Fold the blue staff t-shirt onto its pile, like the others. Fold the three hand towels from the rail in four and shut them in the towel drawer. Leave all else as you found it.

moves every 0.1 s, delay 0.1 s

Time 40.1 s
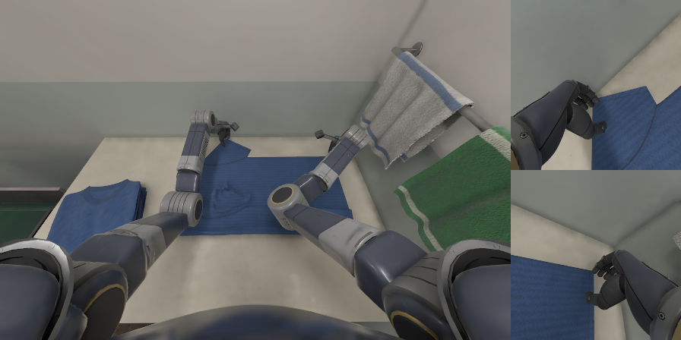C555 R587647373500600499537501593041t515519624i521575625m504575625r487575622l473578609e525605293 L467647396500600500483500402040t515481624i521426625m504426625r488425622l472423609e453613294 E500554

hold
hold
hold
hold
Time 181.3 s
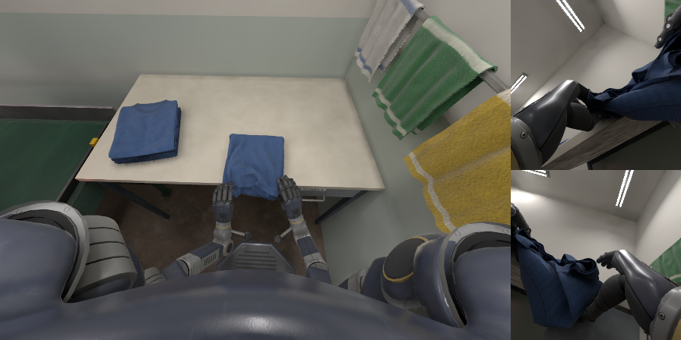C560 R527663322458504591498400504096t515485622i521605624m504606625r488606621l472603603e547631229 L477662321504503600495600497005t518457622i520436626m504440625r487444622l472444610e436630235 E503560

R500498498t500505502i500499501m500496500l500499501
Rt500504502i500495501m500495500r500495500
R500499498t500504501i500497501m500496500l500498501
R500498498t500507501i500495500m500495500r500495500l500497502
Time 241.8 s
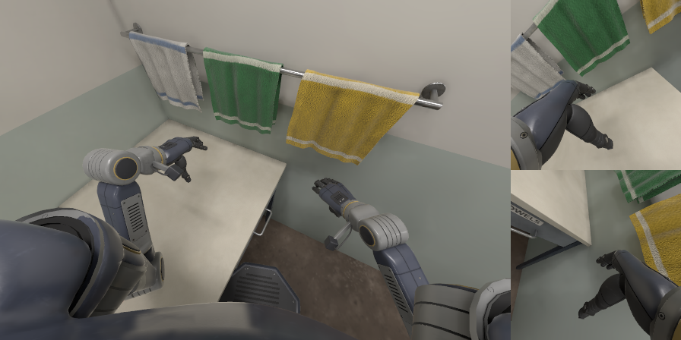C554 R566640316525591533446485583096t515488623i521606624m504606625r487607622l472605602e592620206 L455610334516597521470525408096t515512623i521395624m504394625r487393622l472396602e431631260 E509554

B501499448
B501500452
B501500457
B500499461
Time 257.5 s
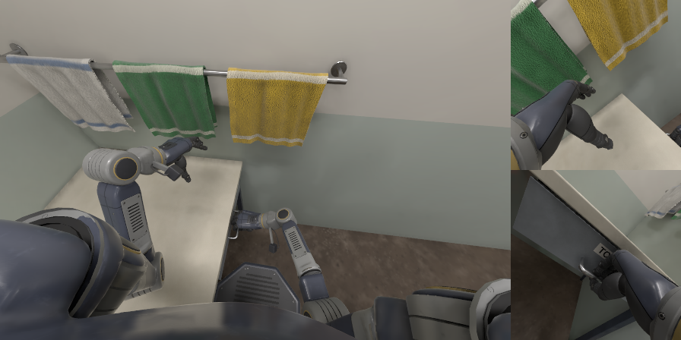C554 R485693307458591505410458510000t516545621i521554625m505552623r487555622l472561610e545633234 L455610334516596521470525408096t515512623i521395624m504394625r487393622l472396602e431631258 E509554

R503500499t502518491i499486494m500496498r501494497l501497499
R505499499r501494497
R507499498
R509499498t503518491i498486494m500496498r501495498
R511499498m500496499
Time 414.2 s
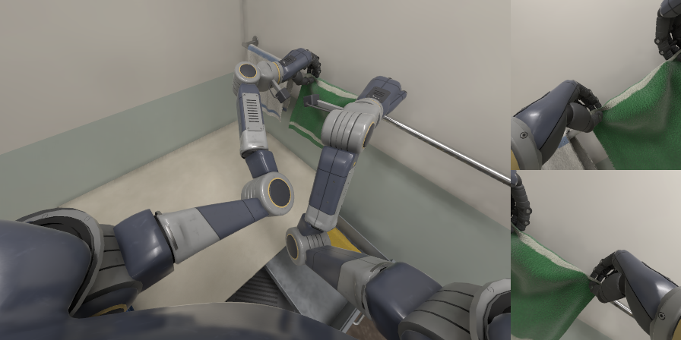C554 R579569350548571552549429551005t516540622i521560625m504560624r488557621l472559610e537620275 L548569388566563540446577467004t517459622i521440625m504440624r488443622l473441609e509587292 E509554

R498497497l500498500 L497497497t501486494i499511496m500504498r500502500l500502500
R497497497r500499500 L497497497m500505498
R497496497t501514495m501496499r500499500 L497497497
R497496497 L497497497
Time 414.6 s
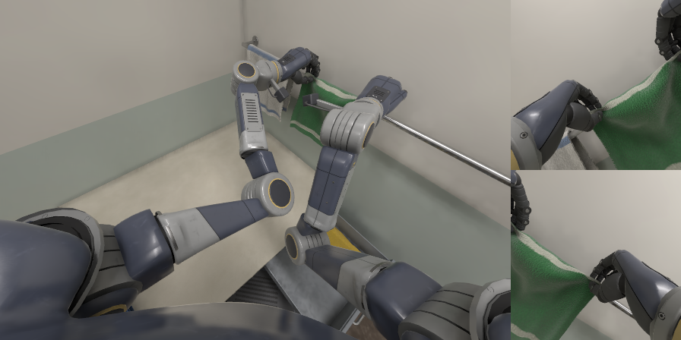C554 R578568350548571552549429551004t516540622i521559625m504559624r488556621l472557610e536619275 L547568387566564540446577467003t516458622i520440625m504441624r488445622l472443609e509587292 E509554

R497496497 L497496497
R497496497t501514494i499489496m500495498r500499500l500499500 L497496497i500512496
R497496496 L496496496
R496496496 L495496496
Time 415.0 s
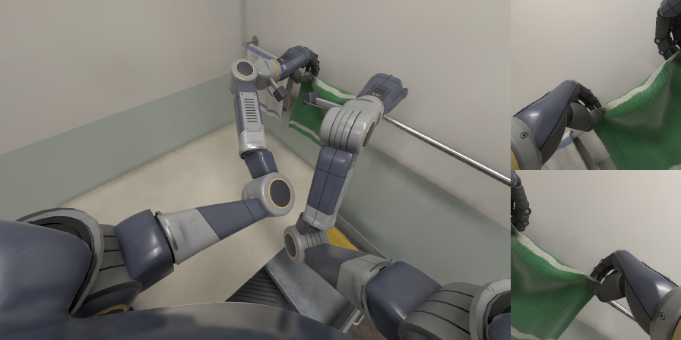C554 R577566349548571552549429551004t516540622i521559625m504559624r488555621l472557610e535619276 L546567386566563540446577467003t517459622i521441625m504441624r488445622l472443609e510587292 E509554

R495495496 L495495495r500501500
R495493495e493495502 L494494495l500501500
R495493495 L494493495
R494493495 L494493494
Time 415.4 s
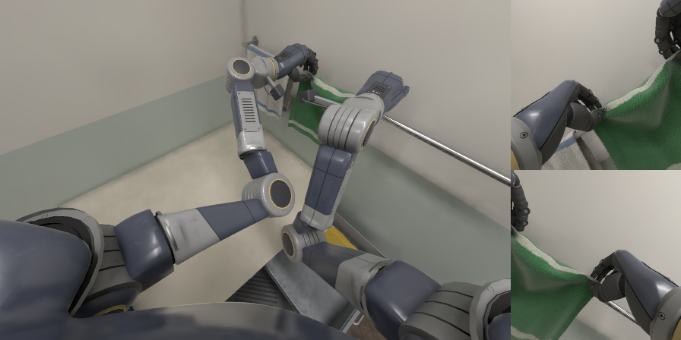C554 R575564347548571552549429551004t516540622i521559625m504559624r488555621l472556610e533617276 L544565385566563540446577467003t517459622i521441625m504441624r488446622l472444609e510586292 E509554

R495494495 L495495495
R497496497 L497497497
hold
hold
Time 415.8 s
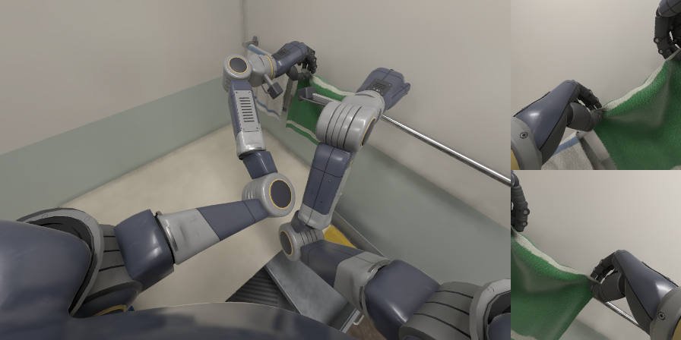C554 R574562347548571552549429551004t516540622i521559625m504559624r488555621l472556610e532616277 L543564384566563540446577467003t517459622i521441625m504441624r488446622l472444609e510586292 E509554

hold
hold
hold
hold
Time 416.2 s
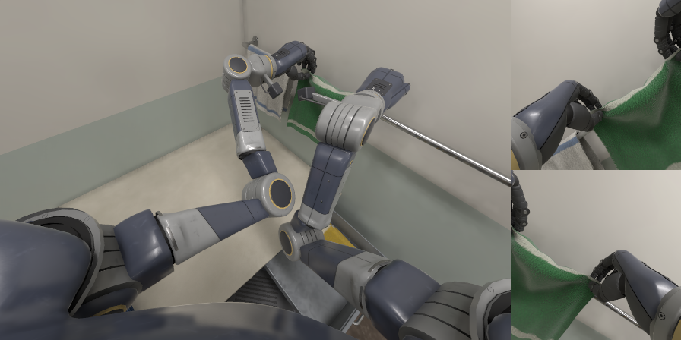C554 R574562347548571552549429551004t516540622i521559625m504559624r488555621l472556610e532616277 L543564384566563540446577467003t517459622i521441625m504441624r488446622l472444609e510586292 E509554

hold
hold
hold
hold
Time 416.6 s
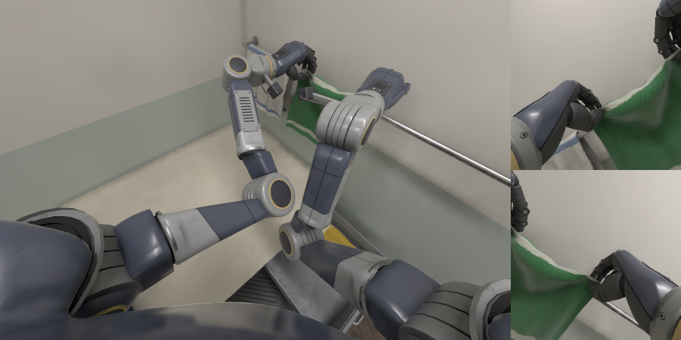C554 R574562347548571552549429551004t516540622i521559625m504559624r488555621l472556610e532616277 L543564384566563540446577467003t517459622i521441625m504441624r488446622l472444609e510586292 E509554

hold
hold
hold
hold
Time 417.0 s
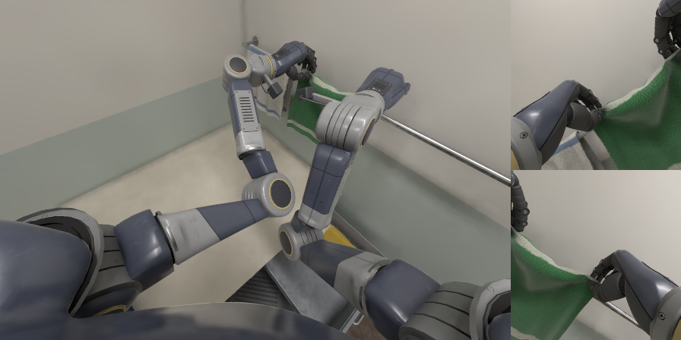C554 R574562347548571552549429551004t516540622i521559625m504559624r488555621l472556610e532616277 L543564384566563540446577467003t517459622i521441625m504441624r488446622l472444609e510586292 E509554

hold
hold
hold
hold
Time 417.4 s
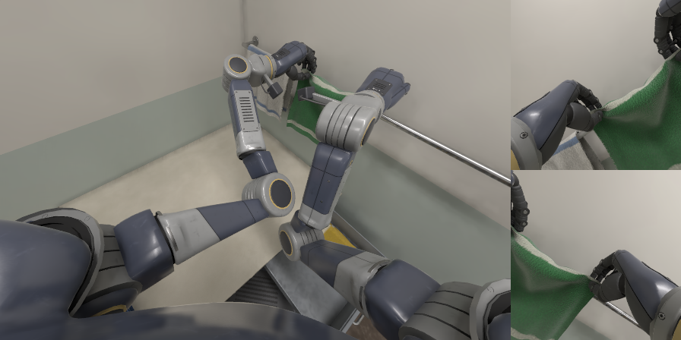C554 R574562347548571552549429551004t516540622i521559625m504559624r488555621l472556610e532616277 L543564384566563540446577467003t517459622i521441625m504441624r488446622l472444609e510586292 E509554

hold
hold
hold
hold
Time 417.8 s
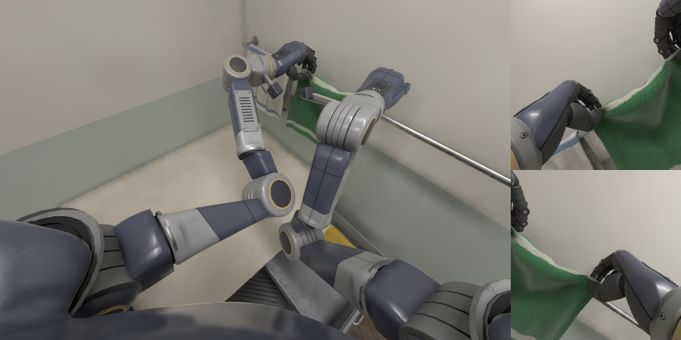C554 R574562347548571552549429551004t516540622i521559625m504559624r488555621l472556610e532616277 L543564384566563540446577467003t517459622i521441625m504441624r488446622l472444609e510586292 E509554

hold
hold
hold
hold
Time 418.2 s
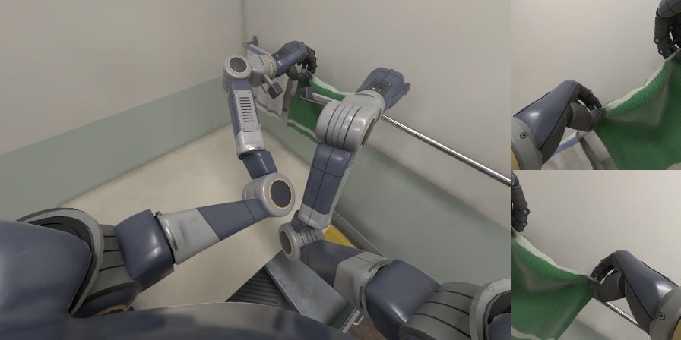C554 R574562347548571552549429551004t516540622i521559625m504559624r488555621l472556610e532616277 L543564384566563540446577467003t517459622i521441625m504441624r488446622l472444609e510586292 E509554

hold
hold
hold
hold
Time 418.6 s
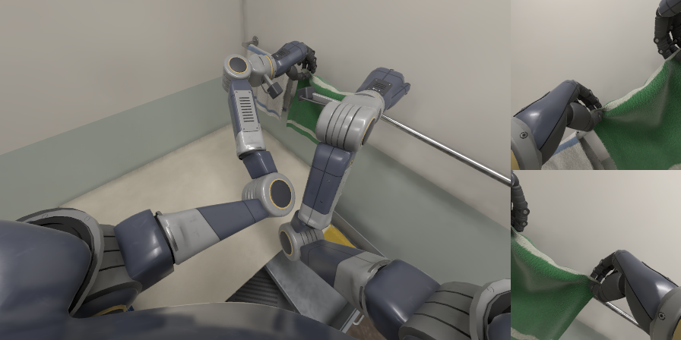C554 R574562347548571552549429551004t516540622i521559625m504559624r488555621l472556610e532616277 L543564384566563540446577467003t517459622i521441625m504441624r488446622l472444609e510586292 E509554

hold
hold
R499498498t501518493i500487496m500495498 L499498498t501482492i499514495m500505498
R498496498t502521491i500485495m500494498 L498496498t502479490i499515494m500506497
R497493497500500501500t502522490m500493498 L497492498499500501500t502478490i499516494
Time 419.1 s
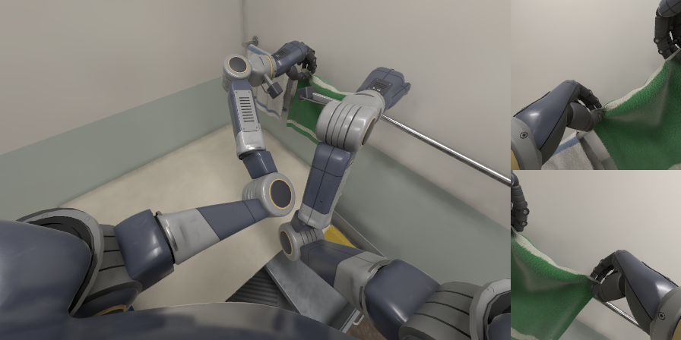C554 R574562346548571552549429551004t517540622i521559625m504559625r488555621l472556610e532616278 L542563384566563540446577467002t516458622i520441625m504441624r488446622l472444609e510586292 E509554

R497491495499500501500t502523489i499484494m500492497r500499500l500499500 L496489497498500502500m501507498e497497506
R496488494499500501500 L495486496498500502500e494499509
R494485493499500501500t502524489r500498500 L493485496498500503500t502478490i500517494r500501500e494496510
R493484493499500501500i498484494l500499500 L492484495498500503500t502477489m500507497l500501500e494495510
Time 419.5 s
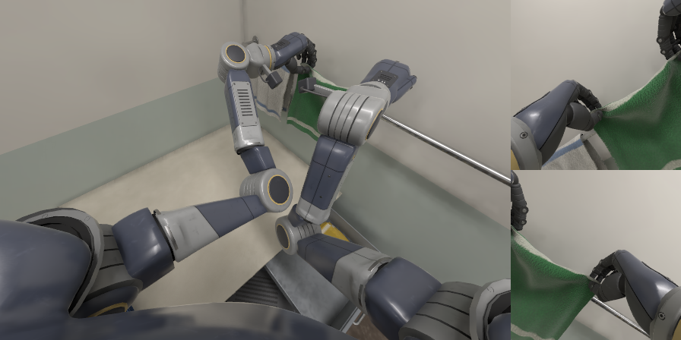C554 R572557344546572551550431552003t517540623i522559625m504558625r488554621l472556610e529611282 L540558383564567538443574465002t516458622i520441625m505442625r488446622l472444609e508584295 E509554

R493484493499500502500 L492483495498500502500i500517493r500502500e492497511
R493485492498500502500i499483494m501492497 L493484494498500502500i499518493m500508497l500501500e492495512
R493486492 L492484494498500503500e492495511
R493486492499500502500l500499500 L492485494498500503500t502476489e491495512
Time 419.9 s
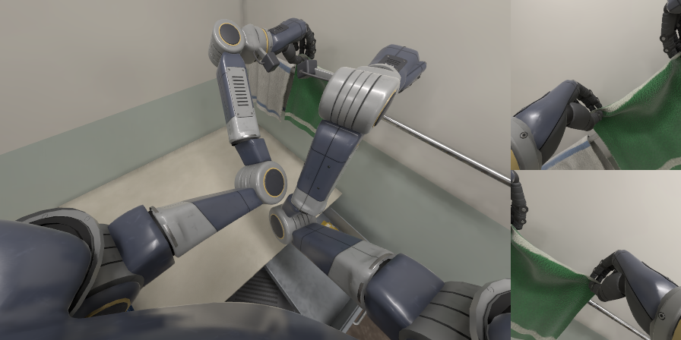C554 R569551342545575549552433554003t517540623i521558626m504557625r488553621l472555610e525605286 L537551381561571536440570462002t517458623i521441626m504442625r487447622l472445609e505583299 E509554

R492486492499500502500t502525488i499483493m500492497r500499500 L492485494498500503500l500501500e492494511
R491486492499501502500 L492485493498500502500e491495511
R491486492498500502500t502526488 L491485492497500502500r500501500e489495512
R491485491 L490486492497500503500
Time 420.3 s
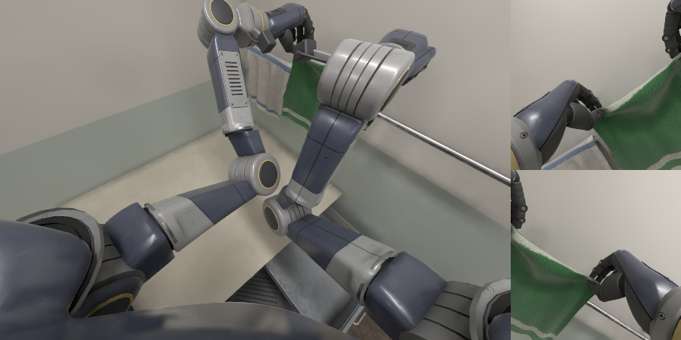C554 R565545339542577548554436555003t517540623i522558625m504557625r488552621l472554610e520597289 L533545378558575533437566460002t517458623i521441626m504442625r487447622l472446609e501581304 E509554

R490485491498500502500 L490485491498500503500t502475488
R489485491498500502500i498483493l500499500 L489484491498500503500e492490510
R488484491499499502500m501491496 L487483490498500503500e487492513
R488484491498499502500 L486484490498499503500e489492511
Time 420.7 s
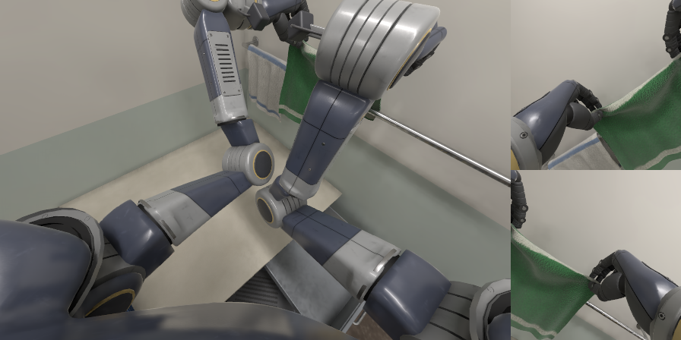C554 R560538335540579546555439557003t517540623i522558626m504557625r488552621l472553610e516589291 L528539374554578531434562457002t517458623i521441626m504442625r487448622l472446609e497576309 E509554

R488485491498499502500e484479498 L486484490498499502500e489490511
R487486491498499502500e478480491 L486485490498499502500m500508497e487491511
R488488491498498502500e478481488 L486487490497499503500e489491510
R488489492499498502500e480483488 L486489490497498503500
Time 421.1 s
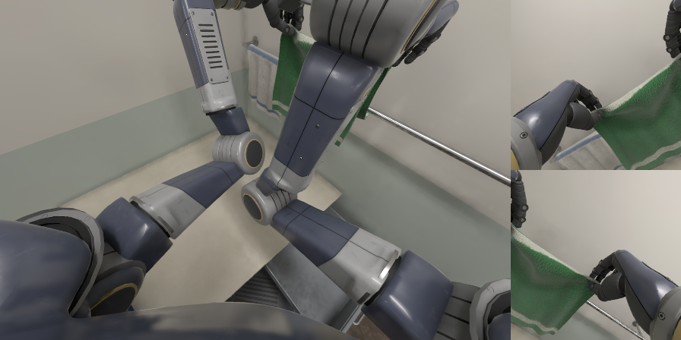C554 R555532332536582544556443560003t517539623i522558625m505557625r488552621l472553610e508580288 L522532371550582529433558454002t516458623i521441626m503443625r487448622l472446609e493572313 E509554

R489492493499498502500e485488490 L487492490498498502500i499519493m501508496r500501499l500501500
R491495494498498502500e489491492 L488494491499498502500
R492497495498498502500e490493492 L489497493498498503500
R491499496499498502500e490494490 L488499493498498502500m501508496r500501500
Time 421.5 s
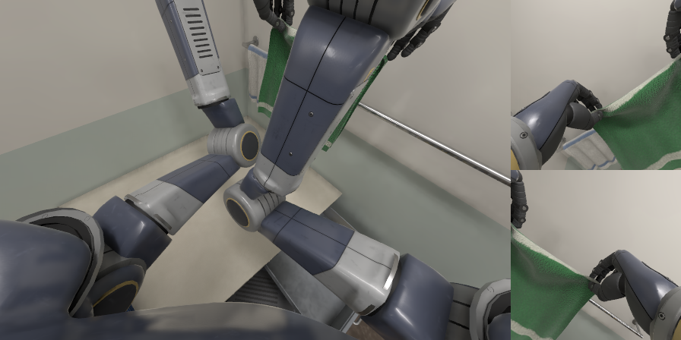C554 R550530330532584543556446563003t517539623i522558625m505557625r488552621l472553610e502574284 L516530367546584528432554450002t516459623i521442626m504443625r487448621l472447609e491569315 E509554

R491500497499497502500e491494490 L487500493498497502500
R492501498498496502500e493496493 L486502493498496502500
R492503500498495501500 L486502493498495502500
R492504502499494501500 L485503494498494502500
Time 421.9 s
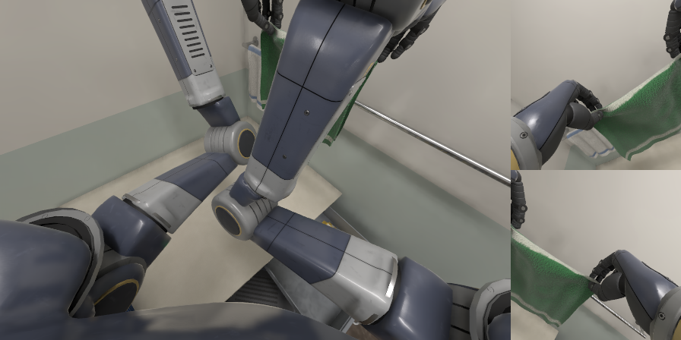C554 R546531330528586543553449567003t517539623i522558625m505557625r488552621l472553610e498573280 L510531365542586528434550444002t516459623i521442626m504443625r487449622l472447609e490569316 E509554

R492504503499494502500 L485504495499494502500
R492505504498493502500 L484506495499493502500
R492506505498492501500 L483506494498492502500
R492507506499491501500 L482507494498492501500e486510505
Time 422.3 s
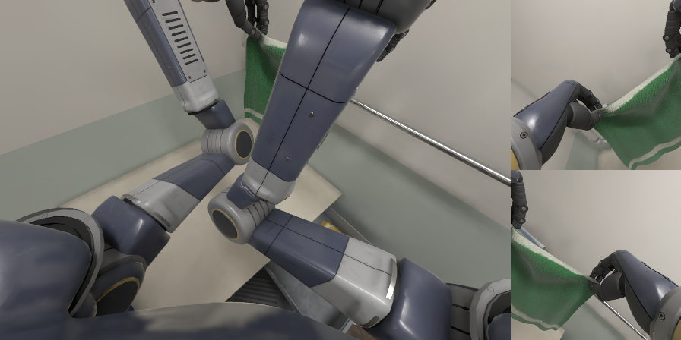C554 R543533332522587543548452573003t517539623i522558625m505556625r488552621l472553610e497573279 L503533363537588530439548437002t516459623i521442626m504443625r487449622l472447609e488571316 E509554

R492509508499490502500 L482508495498491501500e471516510
R492510510498490502500 L482510496498490502500e460519512
R491511511498490501500 L482512495498490501500e460517509
R491512512499489501500 L482513495498489501500m500509496e465516505
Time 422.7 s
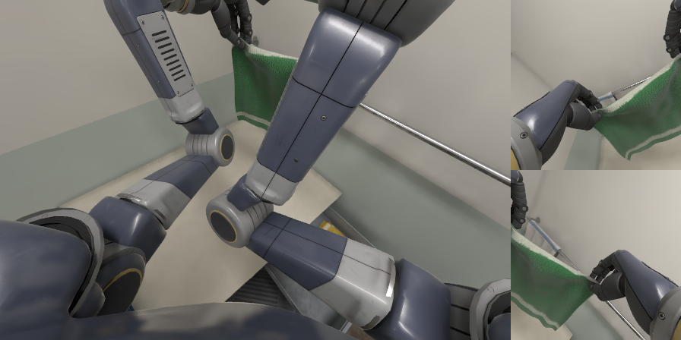C554 R538538337513589543536455582003t518539623i522558625m505556625r488552621l472553610e497574278 L494538362530589533449544426002t516459623i521442626m504443625r487449622l472447609e473579321 E509554

R492514513499489501500 L482513495499489501500e469516502
R492515514499488501500m500493497 L483515495499489501500t503474487e470516500
R492517515499487501500 L484517495498488500500e472516498
R491519517498487501500 L484518495498487500500e476517496
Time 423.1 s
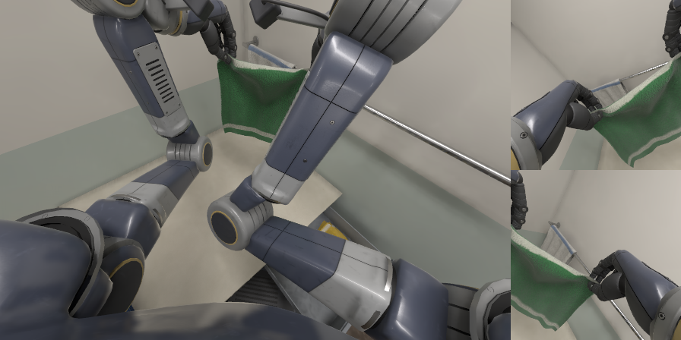C554 R533545344503590543520457588003t518539623i522558625m504556625r488552621l472553610e497576277 L485545360523590536463542417002t516459623i521442626m504443625r487449622l472447609e459586321 E509554

R491519518498488500500 L484518496499487501500e479517494
R492517515499489500500 L487517497499489501500e484515493
R494514512500491501500 L490514497499492500500e490513494
R496509508500494501500 L494509497499494500500e494509496
